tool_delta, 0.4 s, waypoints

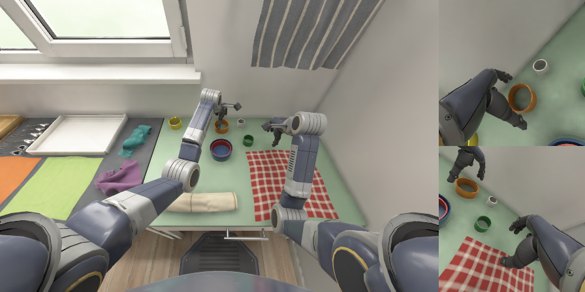R 231 487 421, 0 100 7, 0 -7 100, 65, tips 14 7 124, 24 87 126, 6 87 126, -10 40 66, -22 39 60. L 13 540 585, 0 100 0, -26 0 -97, 96, tips 15 13 123, 24 -106 124, 6 -106 125, -10 -40 66, -22 -39 59. Base. Head 0 53. Camera 1419, 0 80 60, 100 0 0

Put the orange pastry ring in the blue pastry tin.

R500500500500500500501t500500500i500500500m500500500r500500500l500500500 L497490509501500500500t500500500i500499499m500500500r500500500l500500500 B500500500
